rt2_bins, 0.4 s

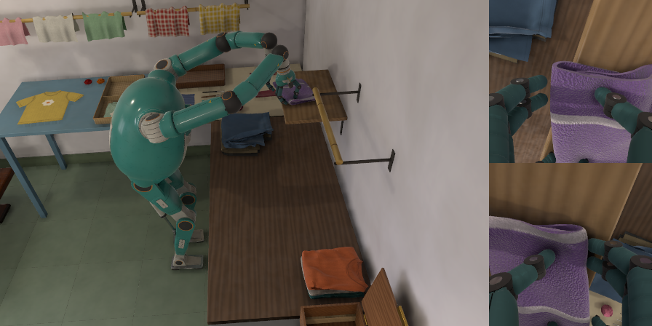R 634 -45 1142, 21 4 -98, -94 -26 -21, 35, tips 0 -26 146, 12 26 147, -12 25 147. L 599 82 1140, 19 4 -98, 95 25 20, 53, tips 0 36 145, 12 -34 147, -12 -34 146. Base. Camera 376 -1605 2170, 2 74 -67, 100 -6 -5

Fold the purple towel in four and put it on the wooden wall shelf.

0 132 129 129 128 128 128 232 128 133 129 128 124 128 128 123 128 132 129 129 128 128 128 175 128 125 128 128 133 128 128 133 128 128 128 128
